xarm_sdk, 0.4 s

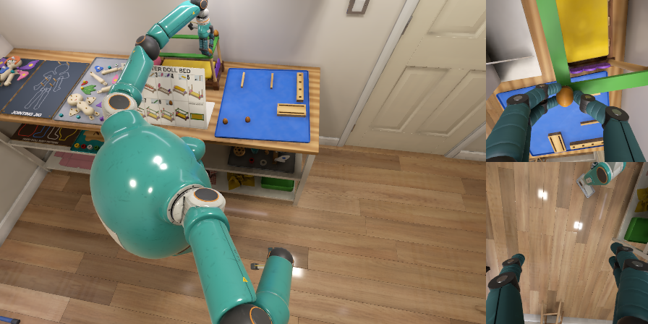R 112 -455 64, 1 1 -100, 64 77 1, 126, tips 0 -75 146, 12 74 147, -12 74 147. L 573 470 246, 1 -1 -100, 90 44 0, 16, tips 0 16 144, 12 -16 146, -12 -18 146. Base. Camera -9 -498 1024, 30 41 -86, 74 -67 -5
right.set_servo_cartesian([112.0, -455.4, 64.4, 179.3, 0.0, 140.0])
right.set_gripper_position(850)
right.move_thumb(0.0, -74.9, 145.6)
right.move_index(11.5, 73.7, 146.7)
right.move_middle(-11.5, 73.7, 146.7)
left.set_servo_cartesian([573.5, 470.1, 245.8, 179.8, 0.4, 116.0])
left.set_gripper_position(108)
left.move_thumb(0.0, 16.1, 144.4)
left.move_index(11.5, -16.1, 145.7)
left.move_middle(-11.5, -18.1, 145.9)
base.move(0.0, 0.0, 0.0)

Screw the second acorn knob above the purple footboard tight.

right.set_servo_cartesian([111.9, -455.6, 64.2, 179.4, 0.0, 140.0])
right.move_index(11.5, 73.6, 146.8)
right.move_middle(-11.5, 73.6, 146.8)
left.set_servo_cartesian([574.4, 467.9, 245.9, 179.5, 0.1, 72.3])
left.set_gripper_position(7)
left.move_thumb(0.0, -4.1, 135.2)
left.move_index(11.5, 0.0, 139.6)
left.move_middle(-11.5, -1.1, 139.9)
base.move(0.1, 0.0, 0.0)
